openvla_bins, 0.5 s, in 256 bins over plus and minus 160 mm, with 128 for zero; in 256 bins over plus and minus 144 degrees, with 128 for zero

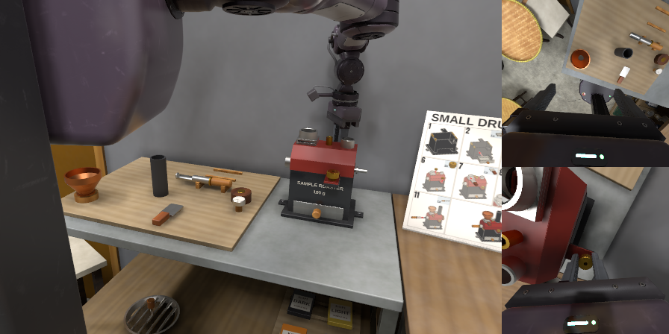R 241 -52 955, -4 94 35, -14 -35 93, 24. L -415 -224 800, -2 93 36, 100 4 -5, 110. Base. Camera 439, 2 -93 -36

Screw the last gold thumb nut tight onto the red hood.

128 128 128 128 128 128 91 128 128 128 128 128 128 255 128 128 128
